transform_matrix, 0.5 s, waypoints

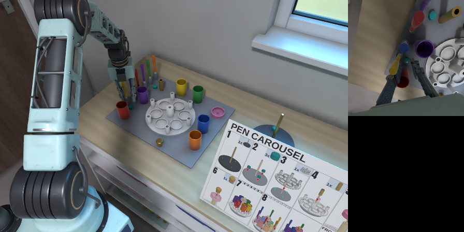R 514 304 74, 0 0 -100, 65 -76 0, 31. Base. Camera -7 -331 822, 53 40 -74, 57 -82 -4
matrix: 0.759 0.651 0.001 0.514 0.651 -0.759 -0.002 0.304 0.000 0.003 -1.000 0.074; gripper: 0.031
base: 0.000 0.000 0.000

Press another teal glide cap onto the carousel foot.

matrix: 0.761 0.649 0.002 0.512 0.649 -0.761 -0.001 0.300 0.001 0.002 -1.000 0.046
